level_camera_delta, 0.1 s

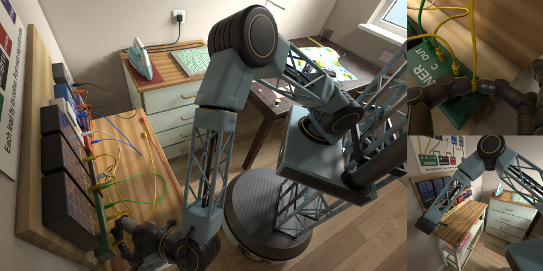R -181 663 148, -79 59 17, 36 66 -66, 5, tips 0 -17 157, 30 96 176, 0 11 159, -30 103 173. Base. Camera 1519, 8 75 66, 99 -10 0

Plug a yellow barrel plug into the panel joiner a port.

R500500501500500500495t500512493i500499500m500481488r500498501 B500500500
